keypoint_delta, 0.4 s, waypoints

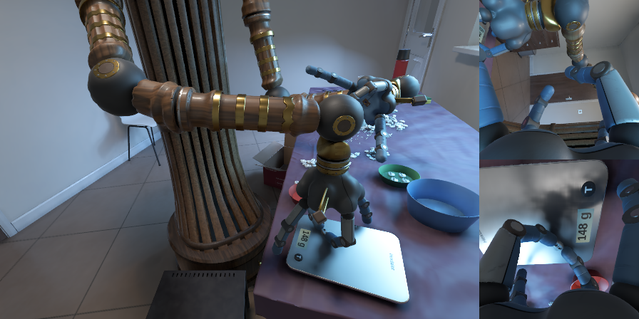R 161 424 385, 0 100 0, -30 0 96, 18, tips 0 -18 163, 121 0 174, 0 19 163, -121 0 174. L 228 185 550, -86 0 -51, 31 -79 -53, 35, tips 0 28 179, 146 0 157, 0 -27 179, -146 0 158. Camera 446, -4 48 88, 100 9 0

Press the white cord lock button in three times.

R500500500503501492498501508t500494500i505500497m500506500r495500497 L500500500501496498499503502t500501500i501500500m500500500r500500500
